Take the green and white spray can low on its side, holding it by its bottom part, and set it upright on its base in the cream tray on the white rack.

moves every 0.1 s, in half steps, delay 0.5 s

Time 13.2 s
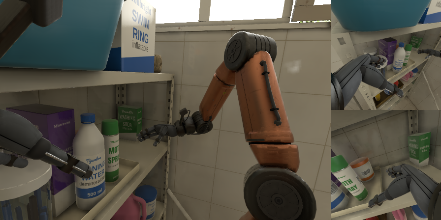C512 R490559403432541439433500575081t512490603i518589604m503589606r490590602e556484368 L474523297540566563585499447081t513510603i518411604m503411605r489410602e530489200

hold
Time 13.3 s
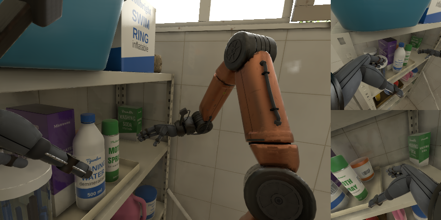C512 R490559403432541439433500575081t512490603i518589604m503589606r490590602e556484368 L474523297540566563585499447081t513510603i518411604m503411605r489410602e530489200

done
